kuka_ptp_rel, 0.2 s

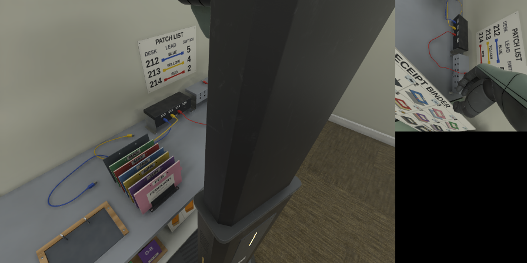R joints 59 46 60 28 -95 -122, 512 -567 1110, 21 -46 -86, 53 79 -30, 26, tips 20 34 149, 31 79 150, 8 79 150, -13 49 80. Torso joints 832. Base. Camera -260 237 1552, 63 -39 -67, -53 -85 0

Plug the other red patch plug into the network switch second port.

PTP_REL {A1 0.37, A2 0.18, A3 -2.22, A4 0.16, A5 0.89, A6 -2.52}
GRIP(25.7)
